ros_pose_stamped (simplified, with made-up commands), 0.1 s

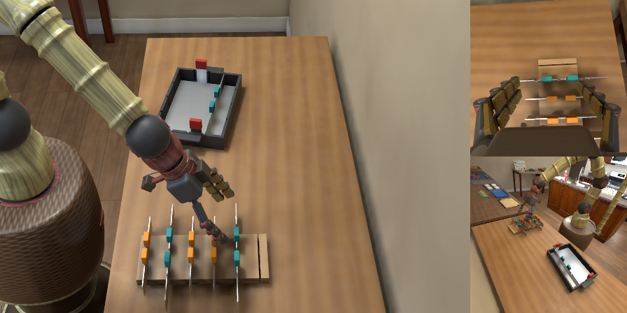R 528 -250 129, 48 -3 -87, -7 -100 -1, 107. Camera 499 -1036 1121, 5 70 -72, 100 -8 -1
pose: {position: {x: 0.5280, y: -0.2503, z: 0.1289}, orientation: {x: 0.968, y: -0.034, z: 0.250, w: 0.005}}
gripper: {position: 0.1071}

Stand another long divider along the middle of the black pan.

pose: {position: {x: 0.5281, y: -0.2763, z: 0.1180}, orientation: {x: 0.968, y: -0.032, z: 0.249, w: 0.009}}
